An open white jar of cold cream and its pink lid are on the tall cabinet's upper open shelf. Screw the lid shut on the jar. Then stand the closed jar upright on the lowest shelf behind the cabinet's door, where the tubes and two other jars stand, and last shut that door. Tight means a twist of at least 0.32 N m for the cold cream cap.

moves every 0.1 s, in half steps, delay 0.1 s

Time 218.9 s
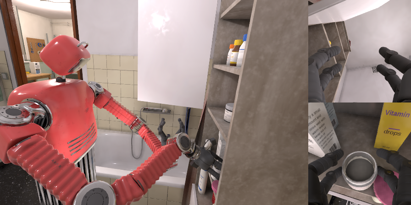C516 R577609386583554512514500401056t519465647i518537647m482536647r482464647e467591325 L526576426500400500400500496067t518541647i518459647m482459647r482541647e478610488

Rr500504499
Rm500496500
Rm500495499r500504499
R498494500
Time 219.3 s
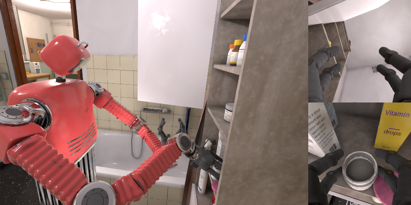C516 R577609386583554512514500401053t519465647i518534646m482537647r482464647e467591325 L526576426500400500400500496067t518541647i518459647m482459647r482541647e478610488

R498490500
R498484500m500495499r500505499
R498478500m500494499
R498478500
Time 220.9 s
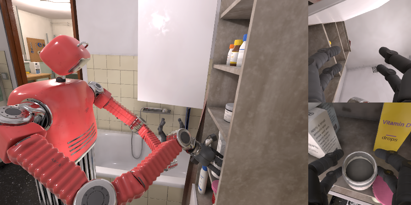C516 R576604386583554512514500401053t519465647i518534646m482535647r482464647e468589325 L526576426500400500400500496067t518541647i518459647m482459647r482541647e478610488

Rr500508498
R494492501r500509498
R476482496m500492498e493506489
R453468493500498500500m500491498
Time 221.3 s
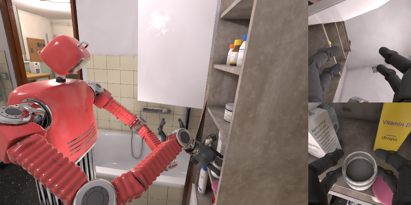C516 R576604386583554512514500401053t519465647i518534646m482536647r482465647e468589325 L526576426500400500400500496067t518541647i518459647m482459647r482541647e478610488

R429456491500494500500 L496496500
R417444494500494500500
R422436508500494502500
R432428527500492502500r500509499
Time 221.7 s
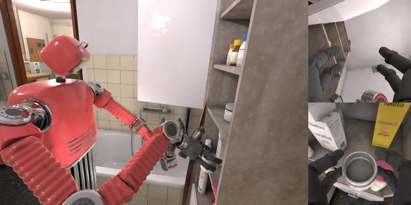C516 R559593385583554515518500402053t519465647i518534646m482535646r482465647e464588315 L526576426500400500400500496067t518541647i518459647m482459647r482541647e478610489

R446422547500492500500m500490499
R456418561500492500500r500510499
R461416570500492500500
R465416570500492500500r500510498
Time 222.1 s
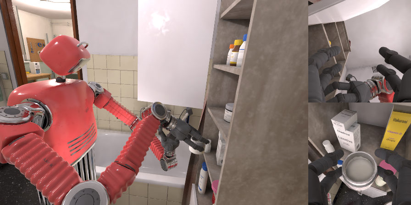C516 R551579395582554519523500403053t519465647i518534646m482535647r482464647e467583317 L526576426500400500400500496067t518541647i518459647m482459647r482541647e478610489

R463416570500492500500r500510498
R462420568500492500500
R456432567500492500500m500489498r500510498e527464552
R450448563500492500500e521472548
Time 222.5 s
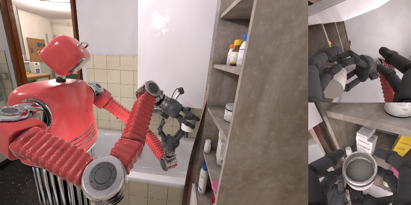C516 R542561412580554525529500404053t519465647i518534646m482536647r482465647e476571330 L526576426500400500400500496067t518541647i518459647m482459647r482541647e478610489

R440466560500490500500r500511498e514484541
R435482557500490500500
R440494546500490500500
R453496535
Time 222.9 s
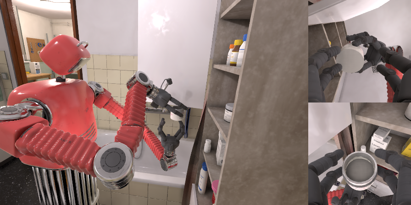C516 R531557423579554529535500406053t519465647i518534646m482535647r482465647e478569336 L526576426500400500400500496067t518541647i518459647m482459647r482541647e478609488

R474496519500496500500
Rm500488498
hold
hold
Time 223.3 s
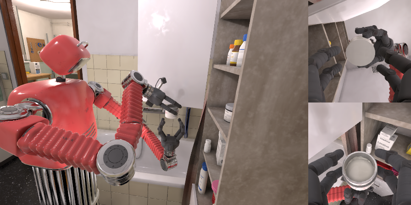C516 R527556426578554531537500407053t519465647i518534646m482535647r482465647e479568339 L526576426500400500400500496067t518541647i518459647m482459647r482541647e478610488

Rr500512498
hold
R498498500
R498504500
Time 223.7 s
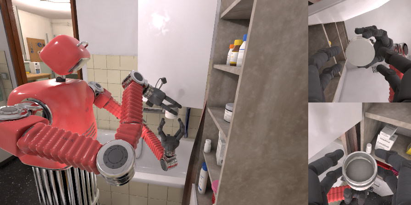C516 R527557426578554531537500407053t519465647i518534646m482535647r482465647e479568339 L526576426500400500400500496067t518541647i518459647m482459647r482541647e478609488

R498512500m500487497
R498520500
R498526500
R498528500r500513498
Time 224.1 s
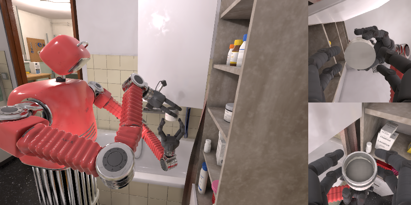C516 R527560426578554531537500407053t519465647i518534646m482535646r482465647e478570338 L526576426500400500400500496067t518541647i518459647m482459647r482541647e478609488

R498526500 Lt500498500i500502500m500502500r500498500
R498524500m500487498 Lt500495500i500505500m500505500r500495500
R498516500 Lt500492500i500509500m500509500r500491500
R498508500 Lt500490500i500511500m500511500r500489500
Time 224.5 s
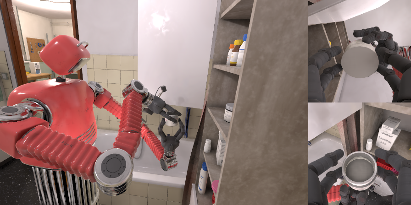C516 R527567426578554531537500407053t519465647i518534646m482535646r482465647e477574337 L526576426500400500400500496058t518537647i518463647m482463647r482537647e478610488

Lt500489500i500511500m500511500r500489500
Rr500514498 Lt500490497i500514497m500514497r500486497
Lt500478493i500531489m500531489r500468489
Lt500466484i500547475m500548475r500452475
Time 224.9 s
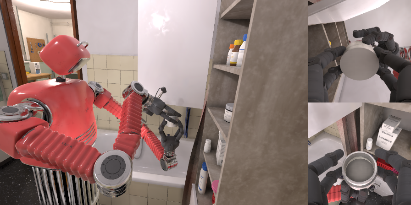C516 R527567426578554531537500407053t519465647i518534646m482535646r482465647e477575336 L526576426500400500400500496045t518530647i518470647m482469647r482531647e478610488

Rt500498499i500502500m500489498r500512498 Lt500464483i500550472m500550472r500449472
Rt500495500i500506501m500493499r500508499 Li500549473
Rt500492500i500509500m500497499r500503499 Lm500549473
Rt500490500i500510500m500502500r500498500
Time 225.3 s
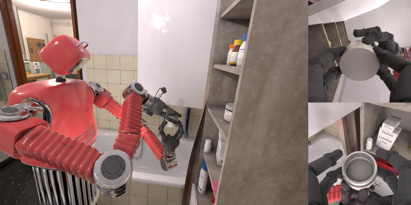C516 R527567426578554531537500407063t519461647i518539647m482536646r482464647e477575336 L526575426500400500400500496042t519528646i518471646m482471646r482529646e478609488

Rt500493500m500504500r500497500
Rm500505500r500495500
Ri500502500m500507500r500494500
Rm500507500r500493500
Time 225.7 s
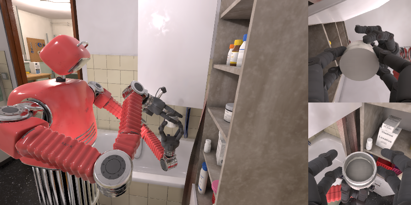C516 R527567426578554531537500407076t519454647i518546646m482540646r482461647e477575337 L526576426500400500400500496042t519528645i518471646m482471646r482529646e478610488

Rm500506500r500494500
hold
hold
hold
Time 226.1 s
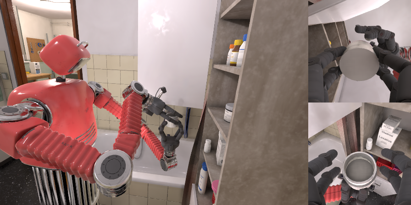C516 R527567426578554531537500407076t519454647i518546647m482546646r482454647e477575337 L526576426500400500400500496042t519528645i518471646m482471646r482529646e478610488

hold
hold
hold
L498494500
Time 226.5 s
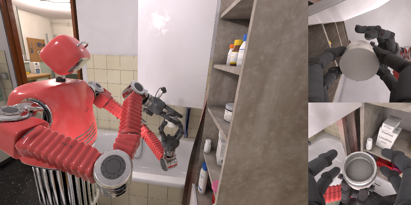C516 R527567426578554531537500407076t519454647i518546647m482546646r482454647e477575337 L526576426500400500400500496042t519528645i518471646m482471646r482529646e478610488

hold
hold
hold
R502480502
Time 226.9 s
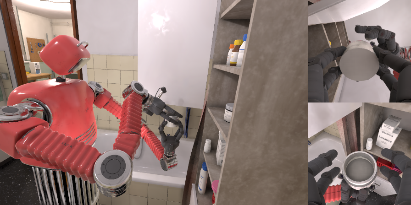C516 R527567426578554531537500407076t519454647i518546647m482546646r482454647e477575337 L526575426500400500400500496042t519528645i518471646m482471646r482529646e478609488

R510462503
R518450494500504498500e509474511
R522450478500510498500
R527458449499518494500e502464476
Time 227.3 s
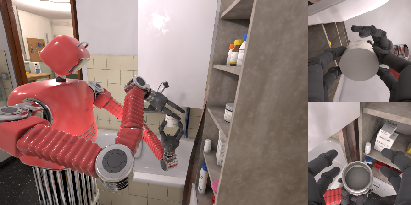C516 R530560425579554530535500406076t519454647i518546647m482546646r482454647e478571338 L526576426500400500400500496042t519528645i518471646m482471646r482529646e478610488

R531470425501526492500e493462450
R530494413501530490500e486466439
R528518417501530492500e484480441
R527548427499528492500e483506451
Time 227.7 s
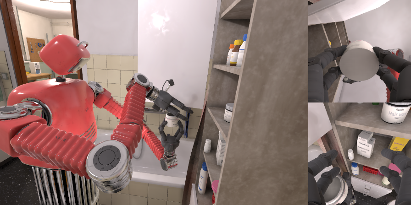C516 R537556409586549514517499402076t519454647i518546647m482546646r482454647e477564330 L526575426500400500400500496042t519528645i518471646m482471646r482529646e478609488

R526572435499526492500e479516452
R524586441501524492500e478520458
R521588444501524492500e483512468
R521590446499524494500e488504475 L496498500
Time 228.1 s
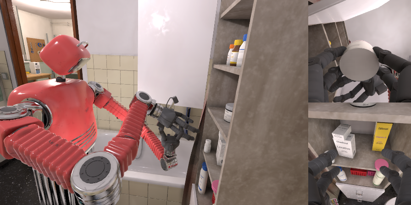C516 R543572395590544498499499400076t519454647i518546647m482546646r482454647e473565320 L526575426500400500400500496042t519528645i518471646m482471646r482529646e478609489

R525588445499524494500e490498479
R523590446501522494500e497472486
R521588446501522494500e506446499
R519568452499520494500e509448507
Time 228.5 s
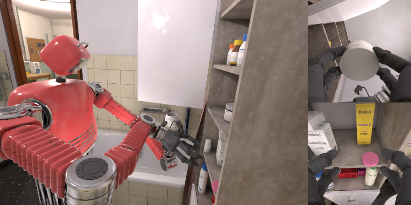C516 R548594381590539481479500402076t519454647i518546647m482546646r482454647e471561315 L526576426500400500400500496042t519528645i518471646m482471646r482529646e478610489

R515552464500516496500e509464513
R506528481e505482508 Lt499466485i501549473m501549473r501451473
R499508494e502494504 Li501549473m501549473r501451473
R496498500 Li501549473m501549473r501451473
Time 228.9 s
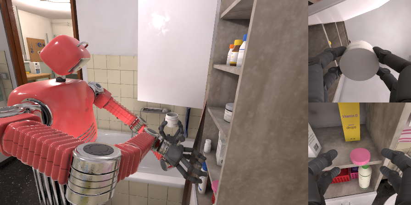C516 R551601376589537475473500404076t519454647i518546647m482546646r482454647e472556317 L526575426500400500400500496042t519528646i518471646m482471646r482529646e478610489

Li501549473m501549473r501451473
R500498500 Li501549473m501549473r501451473
R512504497 Li501549473m501549473r501451473
R525512493e505494510 Li501549473m501549473r501451473
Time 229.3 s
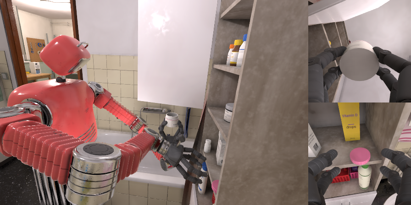C516 R552602376589538475473500404076t519454647i518546647m482546646r482454647e473556317 L526575426500400500400500496042t519528646i518471646m482470646r482529646e478610489

R539520490e508492515 Li501549473m501549473r501451473
R549524489500498500500e508496515 Li501549473m501549473r501451473
R551526487e508500517 Li501549473m501549473r501451473
R549526485500498500500e508502517 Li501549473m501549473r501451473
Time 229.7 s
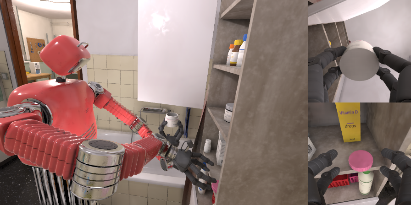C516 R560607374589538475473500404076t519454647i518546647m482546646r482454647e474555319 L526576426500400500400500496042t519528646i518471646m482470646r482529646e478610489

R543520490e505504514 Li502549473m502550473r502451473
R535518491t500502500i500498500m500498500r500501500e505506514 Li502549473m502550473r502451473
R525512493t500505500i500495500m500495500r500505500e505504514 Li502549473m502549473r502451473
R516508494t500509500i500491500m500491500r500508500e503504508 Li502549473m502549473r502451473
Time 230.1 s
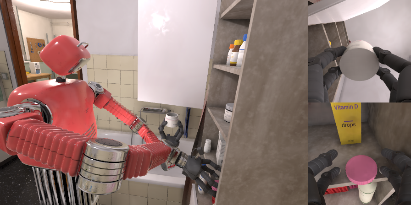C516 R569612371589538475474500404075t519455647i518545647m482546646r482454647e475556323 L526575426500400500400500496042t519528646i518471646m482471646r482529646e478610489

R508502497t500510500i500489500m500489500r500511500e500500502 Li502549473m502549473r502451473
Rt500503500i500495500m500495500r500505500 Li502549473m502550473r502451473
Rt500515497i500478496m500477496r500523496 Li502549473m502550473r502451473
Rt500527492i500461486m500459486r500541486 Li502549473m502550473r502451473
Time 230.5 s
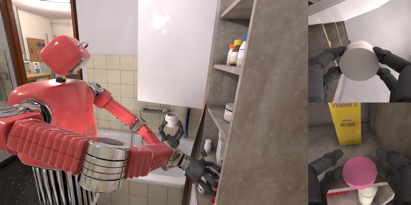C516 R571613371589538476474500404056t519463647i518536646m482538647r482461647e476556324 L526575426500400500400500496042t519528646i518471646m482471646r482529646e478610489

Rt500536486i500451476m500447475r500554475 Li502549473m502549472r502451472
Rt500492503i500513504m500496500r500505500 Li502549473m502549472r502451472
Rt500479507i500530511m500496500r500505500 Li502549473m502550473r502451473
Rm500495501r500506500 Li502549473m502550473r502451473
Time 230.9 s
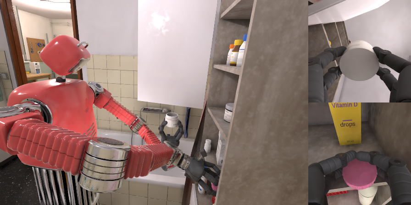C516 R571613371589538476474500403011t519482643i518509640m482537647r482463647e476556324 L526575426500400500400500496042t519528646i518471646m482470646r482529646e478610489

R494488501m500492500r500508500 Li502549473m502550473r502451473
R488476503500498500500r500509499 Li502549473m502550473r502451473
R473462507500496500500m500490499r500510499 Li502549473m502550473r502451473
R457452510500492500500m500489498r500511498 Li502549473m502550473r502451473
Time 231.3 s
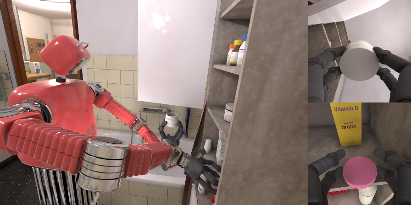C516 R569609372590538477475500403048t519468647i518532646m482538647r482462647e475553322 L526576426500400500400500496042t519528646i518471646m482471646r482529646e478610489

R437446516500488500500m500488498r500512498 Li502549473m502550473r502451473
R426442521500486500500m500487498r500513498 Li502549473m502550473r502451473
R429438529500484500500m500486498r500514498 Li502549473m502550473r502451473
R438432540500482500500e484454483 Li502549473m502550473r502451473
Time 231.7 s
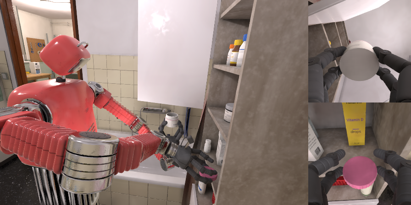C516 R557599375591538485484500401049t519468647i518532646m482537647r482463647e472548316 L526575426500400500400500496042t519528646i518471646m482471646r482529646e478610489

R453426553500482500500m500485497r500515497e492450497 Li502549473m502550473r502451473
R464422562500482500500m500484497r500516497e497454508 Li502549473m502550473r502451473
R470422565500482500500m500483497r500517497e500454518 Li502549473m502550472r502451472
R470420565500482500500m500482497r500518497 Li502549473m502550472r502451472
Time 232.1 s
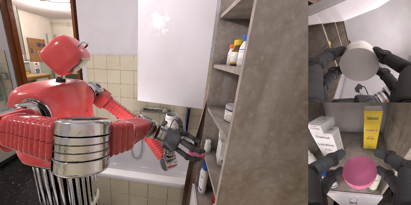C516 R547582389593538499498500400049t519468647i518532646m482537647r482463647e469536315 L526575426500400500400500496042t519528646i518471646m482471646r482529646e478610489

R470418565500482500500r500519496 Li502549473m502550473r502451473
R470418565500484500500m500481496 Li502549473m502550473r502451473
R472420565500484498500m500480496r500520496 Li502549473m502550472r502451472
R470426565500482500500m500479496r500521496e494454525 Li502549473m502550472r502451472
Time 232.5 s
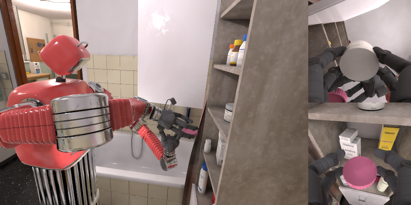C516 R542568401592538508509500400049t519468647i518532646m482537647r482463647e469528318 L526575426500400500400500496042t519528646i518471646m482471646r482529646e478610489

R464440566500480500500m500478495r500522495e494460521 Li502549473m502550472r502451472
R460454564500478500500m500477495e498474520 Li502549473m502550472r502451472
R454472563500476500500r500523495e500482516 Li502549473m502550472r502451472
R452486559502478500500m500476495r500524495 Li502549473m502550472r502451472
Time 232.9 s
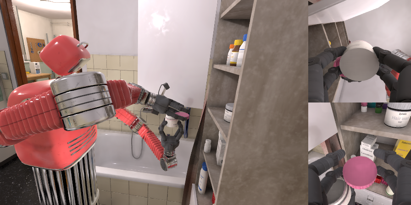C516 R534556416590538522524500403049t519468647i518532646m482537647r482463647e468520323 L526575426500400500400500496042t519528646i518471646m482471646r482529646e478610489

R455494553502480500500m500475494r500525494 Li502549473m502550473r502451473
R466498538500484500500m500474494 Li502549473m502550473r502451473
R480498520r500526494 Li502549472m502550472r502451472
Rm500473493r500527493 Li502549472m502550472r502451472
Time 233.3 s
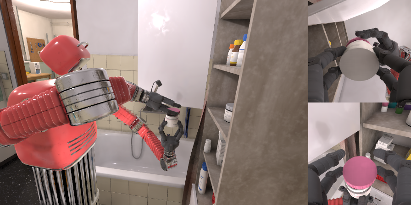C516 R526556426586538534537500407049t519468647i518532646m482537647r482463647e469519326 L526575426500400500400500496042t519528646i518471646m482471646r482529646e478610489

Rm500472493r500528493 Li502549473m502550472r502451472
Rm500471493 Li502549473m502550472r502451472
Rr500529493 Li503549473m503550473r503451473
R500502500m500470492r500530492 Li503549472m503550472r503451472
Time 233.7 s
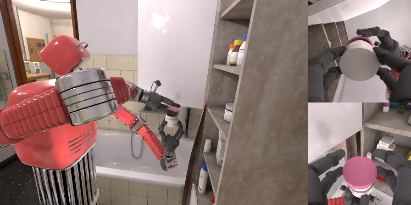C516 R526556426586538534537500407049t519468647i518532646m482537647r482463647e469519326 L526575426500400500400500496042t519528646i518471646m482471646r482529646e478610489

R500506500m500469492 Li503549472m503550472r503451472
R498508498r500531492 Li503549472m503550472r503451472
R498508498m500468491r500532491 Li503549473m503550473r503451473
R498508500m500467491 Li503549473m503550473r503451473
